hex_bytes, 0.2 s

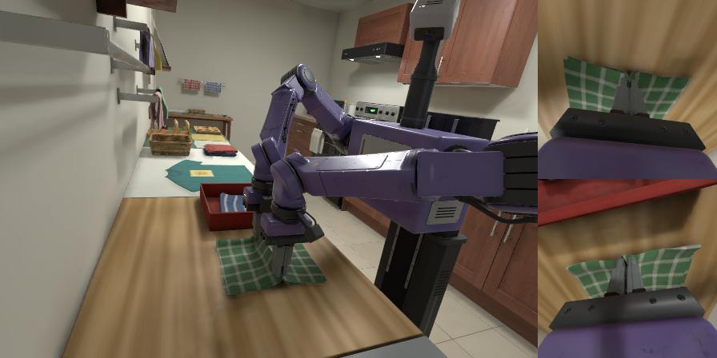R 13 359 666, 0 100 0, 95 0 32, 7. L 62 358 514, 0 100 0, -95 0 -32, 5. Base. Camera 393, 3 30 95, 99 -11 0

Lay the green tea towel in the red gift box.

8007FB6D88007FB819EDD7FB7FF6D380180B818ED8800800800
